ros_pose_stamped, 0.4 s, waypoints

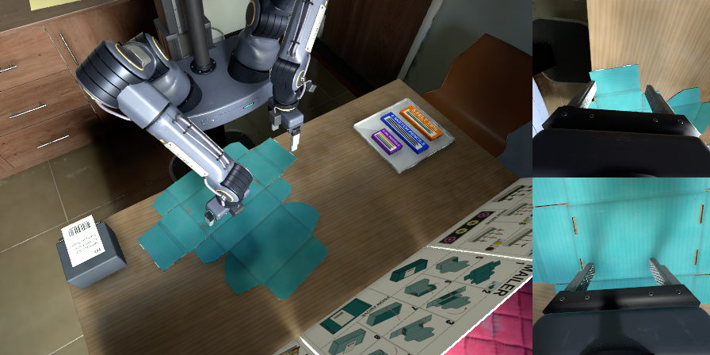R 459 -184 17, -25 -6 -97, -23 97 0, 100. L 369 74 86, 7 0 -100, 100 0 7, 90. Base. Camera 865 -319 847, -44 30 -85, 53 85 2
right_pose: {position: {x: 0.4595, y: -0.1842, z: 0.0170}, orientation: {x: 0.114, y: -0.985, z: 0.015, w: 0.129}}
right_gripper: {position: 0.0999}
left_pose: {position: {x: 0.3692, y: 0.0736, z: 0.0859}, orientation: {x: 0.707, y: 0.706, z: 0.024, w: 0.025}}
left_gripper: {position: 0.0900}
base: {forward: 0.0000, left: 0.0000, turn_left: 0.000}

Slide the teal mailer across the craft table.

right_pose: {position: {x: 0.4760, y: -0.1395, z: 0.0123}, orientation: {x: 0.082, y: -0.988, z: 0.010, w: 0.131}}
right_gripper: {position: 0.1000}
left_pose: {position: {x: 0.3702, y: 0.0734, z: 0.0854}, orientation: {x: 0.707, y: 0.707, z: 0.023, w: 0.024}}
base: {forward: -0.0001, left: -0.0001, turn_left: 0.000}
